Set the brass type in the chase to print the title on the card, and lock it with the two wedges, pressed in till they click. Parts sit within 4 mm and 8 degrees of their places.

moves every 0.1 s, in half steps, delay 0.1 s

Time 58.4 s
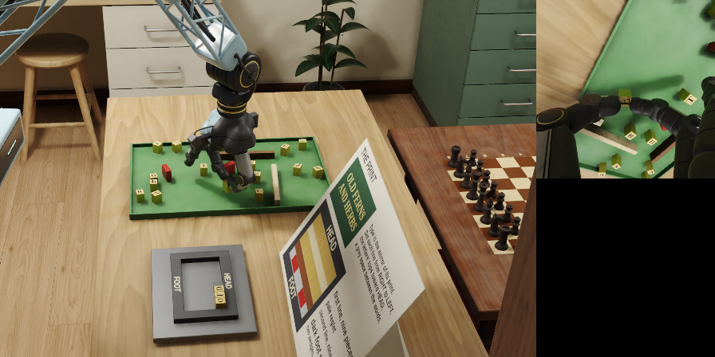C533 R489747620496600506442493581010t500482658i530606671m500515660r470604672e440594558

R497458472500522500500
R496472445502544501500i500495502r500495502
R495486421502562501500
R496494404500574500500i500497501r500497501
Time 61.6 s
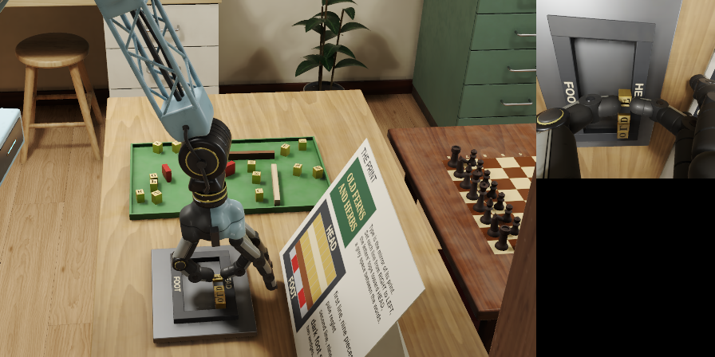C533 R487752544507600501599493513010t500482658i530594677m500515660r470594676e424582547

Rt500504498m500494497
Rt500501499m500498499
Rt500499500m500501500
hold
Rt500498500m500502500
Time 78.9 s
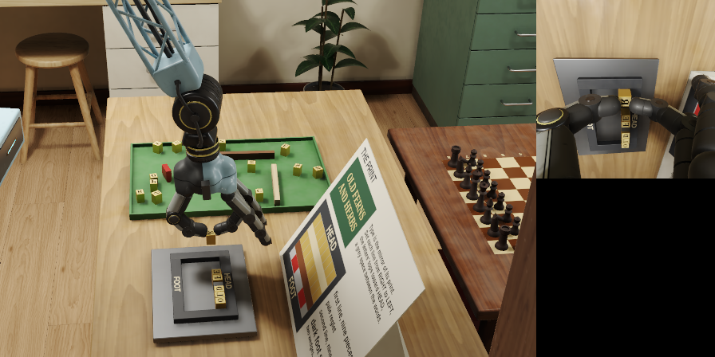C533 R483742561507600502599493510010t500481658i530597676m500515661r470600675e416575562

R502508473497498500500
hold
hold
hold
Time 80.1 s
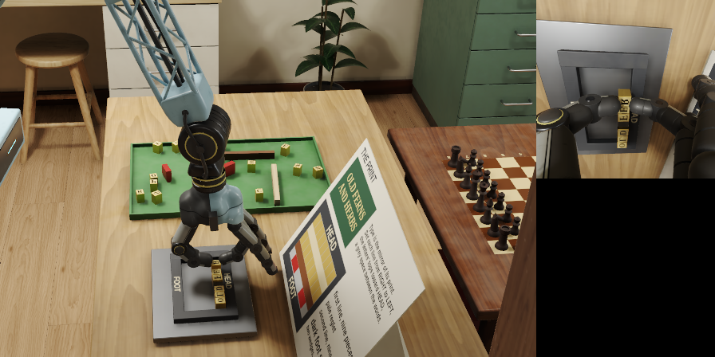C533 R486750553507600501599493512010t500481658i530597676m500515661r470600675e424581557

R501504498
hold
hold
hold
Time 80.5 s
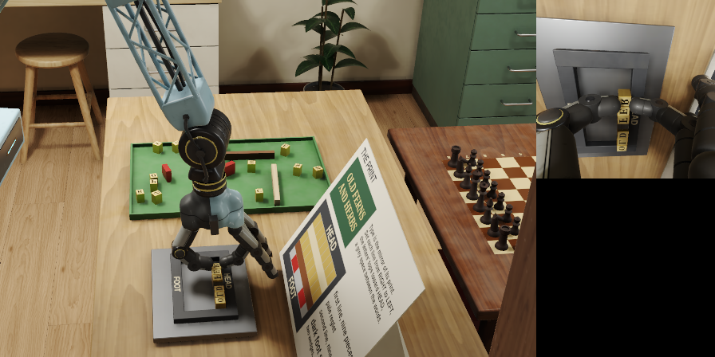C533 R486752552507600501599493512010t500481658i530596676m500515661r470600675e425581556

Rt500503499i500499500m500496498
Rt500499500i500499500m500499500
Ri500501500m500501500
Rt500499500i500501500
Rt500499500m500502500
Rt500498500m500502500
Rt500497500i500512493m500505500r500511493
Rt500498500i500520488m500504500r500518488
Ri500520487r500519487
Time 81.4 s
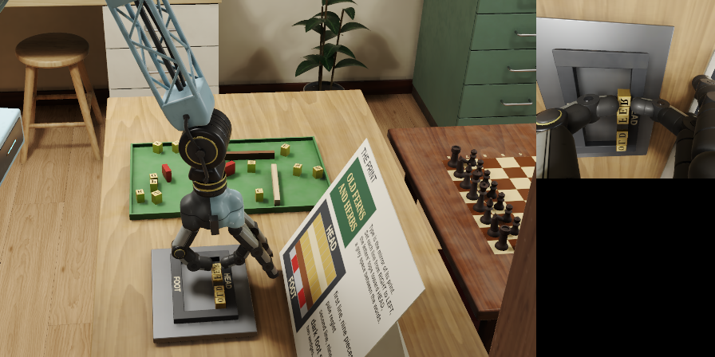C533 R486752552507600501599493512015t500479658i530599675m500517661r470602673e425581557

Ri500513490r500514490
R500494500i500506495r500508493
R500484500i500503497m500500499r500504496
R499466504r500504496
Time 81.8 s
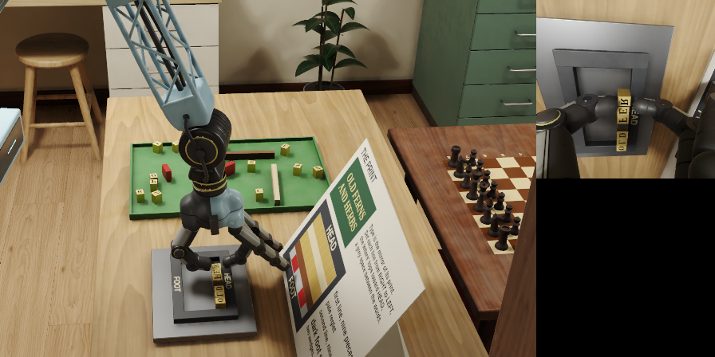C533 R486751552507600501599493512018t500478658i530617664m500520661r470621660e425581557

R497450513500498500500i500505496r500505496
R489448538500494500500
R483460571500488500500i500506495
R473476605500484500500i500505495
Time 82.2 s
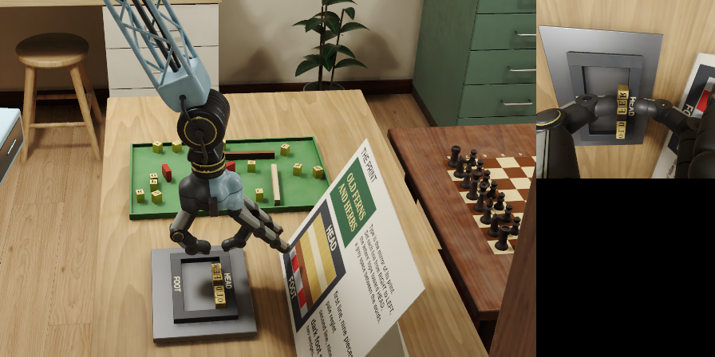C533 R485742556507600501599493514018t500478658i530619662m500520660r470623658e417576559

R468490627500482500500
R466498635502480501500i500503497
R465502637502480501500
R465500637500480500500
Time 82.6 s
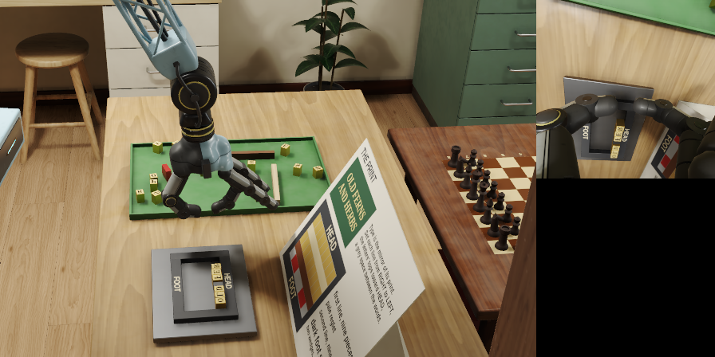C533 R479739581507600502596493527018t500478658i530624657m500520660r470625657e412573570

R464498639500478500500
R464500639502478501500
R466500635502480501500
R467500638502480501500
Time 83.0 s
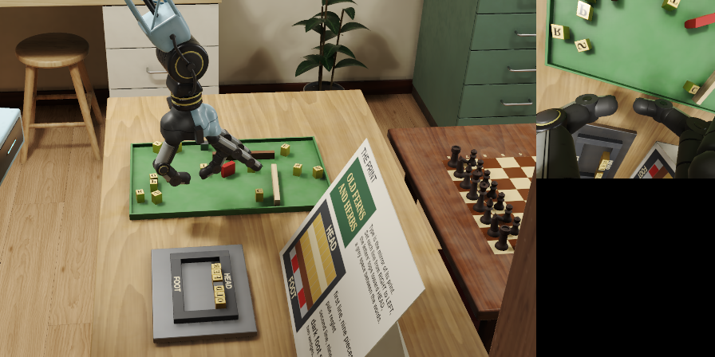C533 R471739611507600502591493541018t500478658i530625657m500520660r470625657e409573584

R465500640502480501500
R465504637503480500500
R466506635501478498500
R467512631501480498500
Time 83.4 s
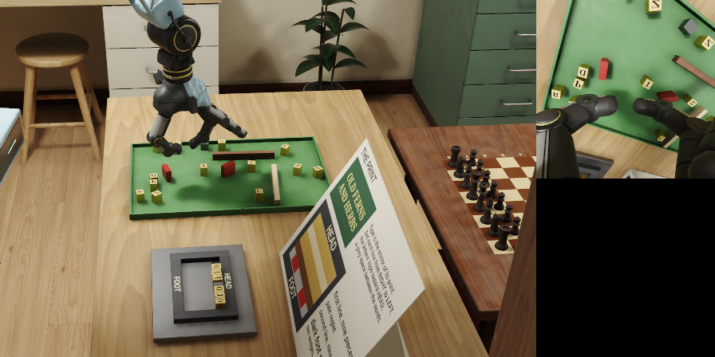C533 R464739640506600503584493554018t500478658i530625657m500520660r470625657e408575597

R470520618502484501500
R478522586502488501500
R488516549503492500500
R493508521503496500500
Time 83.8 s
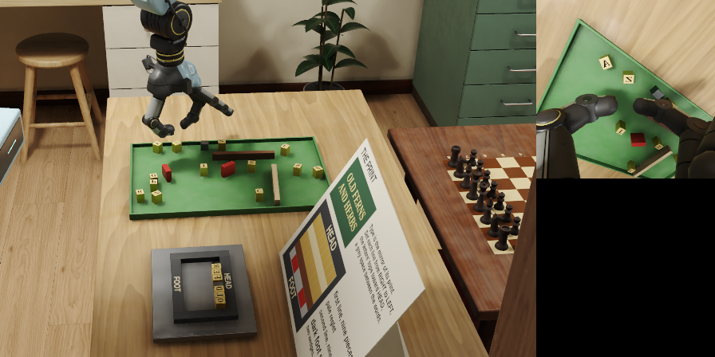C533 R458743665505600504577494564018t500478658i530625657m500520660r470625657e409581610

R498502506
hold
hold
hold
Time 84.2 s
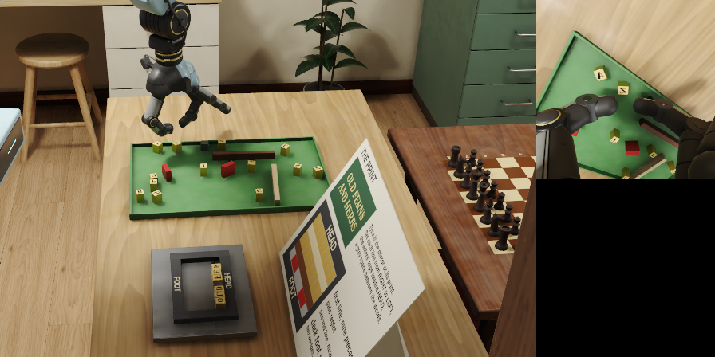C533 R457744668505600505575493565018t500478658i530625657m500520660r470625657e409582612

R501508498
R503520497
R503530497500502500500
R501532498
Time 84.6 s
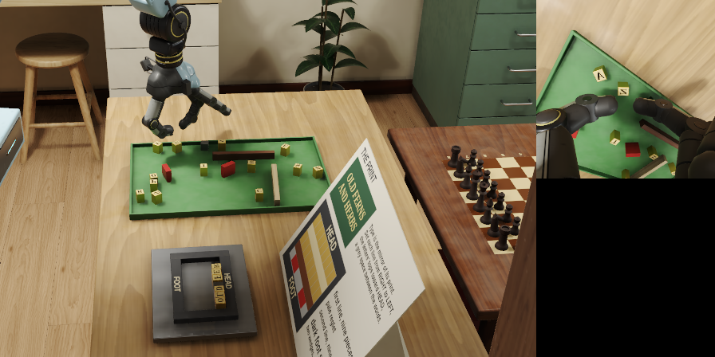C533 R457746668505600505575493565018t500478658i530625657m500520660r470625657e410583613

R500528500
R500526497
R501518498
R500510500
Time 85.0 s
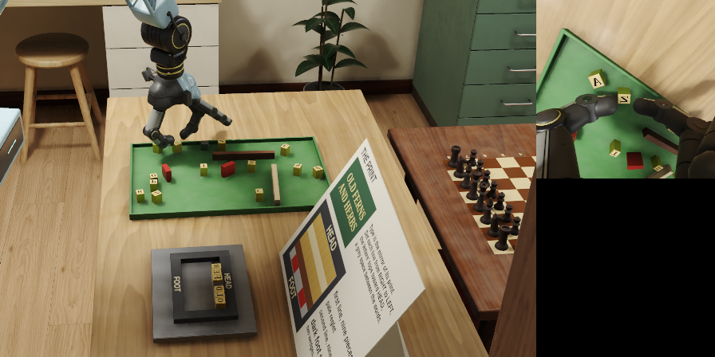C533 R457753668505600505576493565018t500478658i530625657m500520660r470625657e413586616

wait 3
R498500499
hold
R500502500
hold
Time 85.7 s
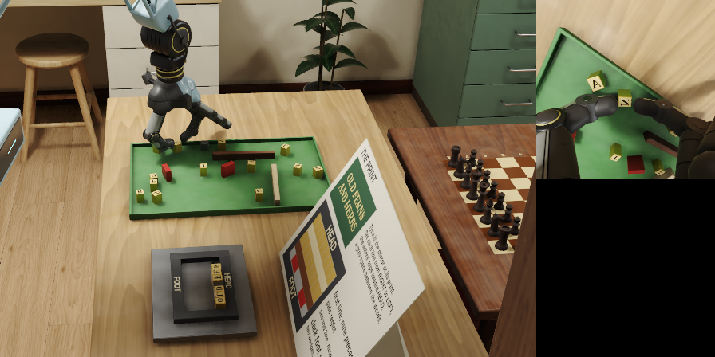C533 R457754668505600505576493565018t500478658i530625657m500520660r470625657e414587617

R500500500
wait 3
Rt500504500m500497500
Rt500505500m500495500
Rt500505500
